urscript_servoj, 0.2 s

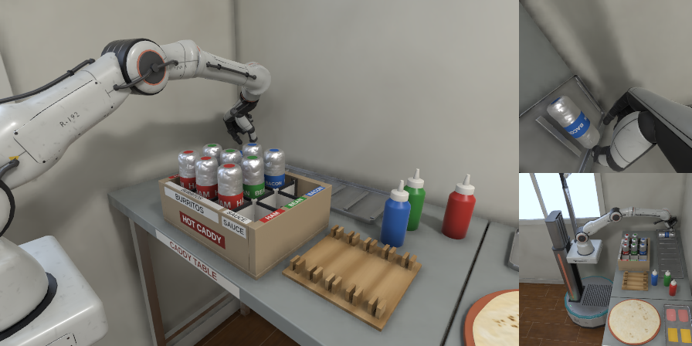R joints -10 56 45 23 66 -124, 861 260 965, 41 1 -91, -2 100 0, 32, tips 21 29 177, 21 103 178, 9 61 105, -14 57 94, -31 56 85. Torso joints 502. Base. Camera 96 -541 1263, 67 64 -36, 69 -73 -1
servoj([-0.1714, 0.9831, 0.7848, 0.3943, 1.1600, -2.1663])
rq_move(195)
set_thumb([0.021, 0.029, 0.177])
set_index([0.021, 0.103, 0.178])
set_middle([0.009, 0.061, 0.105])
set_ring([-0.014, 0.057, 0.094])
set_little([-0.031, 0.056, 0.085])
set_torso([0.502])
set_base([0.000, 0.000, 0.0000])

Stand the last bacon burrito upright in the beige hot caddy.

servoj([-0.1701, 0.9964, 0.8324, 0.4388, 1.1064, -2.1985])
set_thumb([0.022, 0.029, 0.177])
set_index([0.021, 0.102, 0.178])
set_middle([0.009, 0.062, 0.105])
set_little([-0.030, 0.056, 0.084])
set_base([0.000, 0.000, -0.0001])
